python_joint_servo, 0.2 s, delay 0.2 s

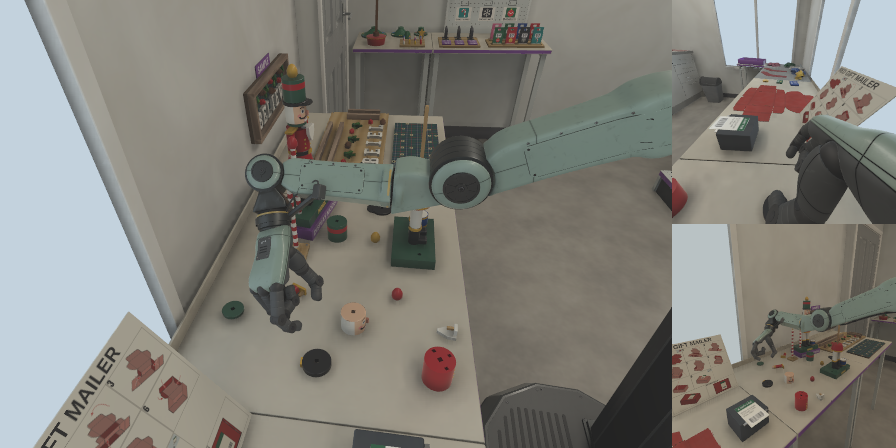R joints -2 58 33 45 -105 -58, 685 169 154, -49 11 -86, 22 97 0, 35, tips 20 19 136, 20 94 136, 8 52 90, -14 48 80. Torso joints 640. Base. Camera 514 651 739, 18 -77 -61, -98 -20 -3
arm.servo_j([-0.028, 1.015, 0.577, 0.782, -1.828, -1.020])
arm.gripper.move(0.035)
arm.move_thumb(0.020, 0.019, 0.136)
arm.move_index(0.020, 0.094, 0.136)
arm.move_middle(0.008, 0.052, 0.090)
arm.move_ring(-0.014, 0.048, 0.080)
torso.move(0.640)
base.move(0.000, 0.000, 0.000)

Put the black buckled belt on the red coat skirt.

arm.servo_j([-0.028, 1.011, 0.602, 0.785, -1.842, -1.006])
arm.gripper.move(0.036)
arm.move_thumb(0.020, 0.018, 0.136)
torso.move(0.602)
